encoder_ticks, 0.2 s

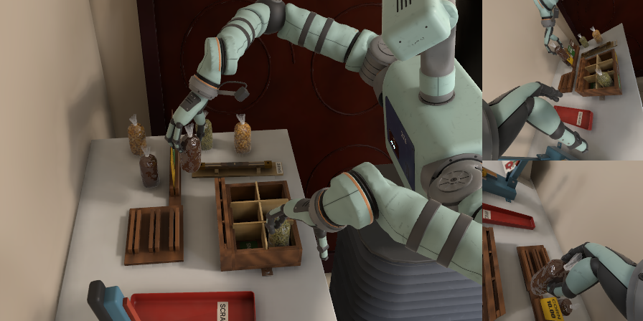R joints 106 56 -71 100 102 -77 62, 579 -58 212, 1 0 -100, 85 52 1, 34, tips 13 15 105, 18 62 105, 4 61 105. L joints 75 117 -40 131 141 -65 13, 396 267 250, 1 0 -100, -71 71 -1, 81, tips 13 10 103, 18 -89 104, 3 -89 106. Torso joints 166. Base. Camera 545 837 923, -7 -76 -65, -100 9 0
3255,2690,1240,3181,3203,1170,2752,34,13,15,105,18,62,105,4,61,105,2897,3378,1589,3541,3655,1313,2198,81,13,10,103,18,-89,104,3,-89,106,166,0,0,2048

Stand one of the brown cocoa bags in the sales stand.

3253,2680,1244,3266,3197,1178,2775,31,13,16,104,18,61,105,4,61,105,2897,3378,1589,3541,3655,1314,2197,81,13,10,104,18,-89,105,4,-89,106,166,0,0,2048
